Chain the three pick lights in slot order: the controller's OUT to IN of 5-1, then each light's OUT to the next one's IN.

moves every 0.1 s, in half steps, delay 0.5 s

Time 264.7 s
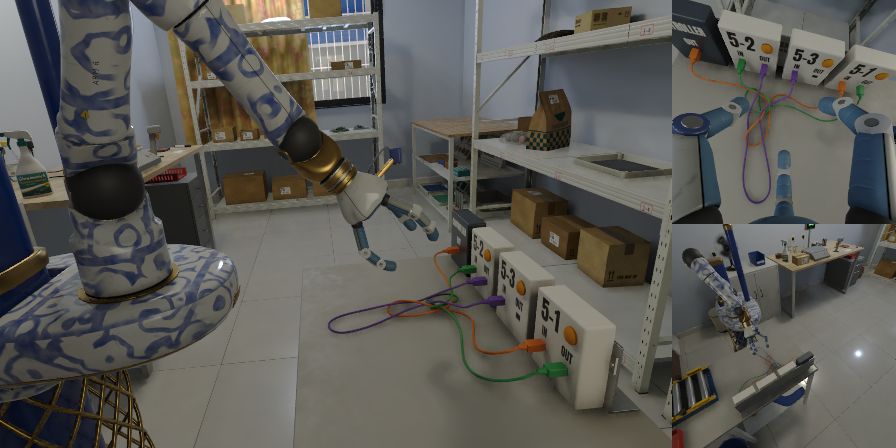C519 R527567413568573503482521404088t500448647i545526647m455526647e438460382

hold
hold
hold
hold
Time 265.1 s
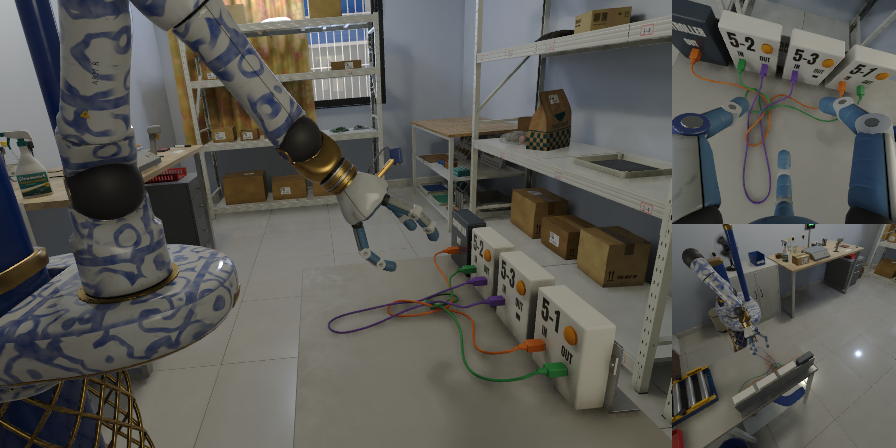C519 R527567413568573503482521404088t500448647i545526647m455526647e438460382

hold
hold
hold
hold
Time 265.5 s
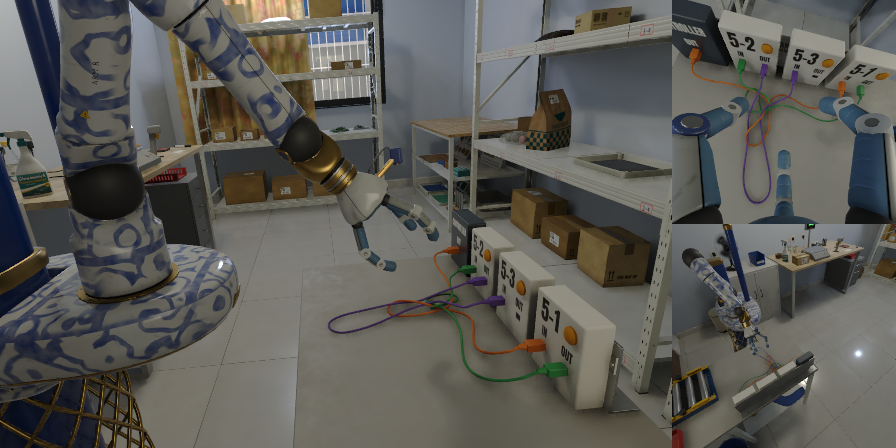C519 R527567413568573503482521404088t500448647i545526647m455526647e438460382

done
